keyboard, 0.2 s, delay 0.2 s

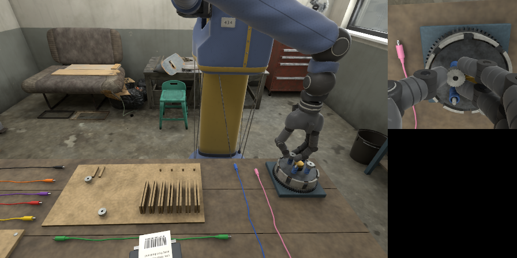R 352 468 533, 0 100 0, 100 0 -9, 9, tips 0 -16 176, 15 15 178, -15 15 178. Base. Camera 579, 1 57 82, 100 -1 0

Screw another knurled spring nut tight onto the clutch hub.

> w2 e20 x9
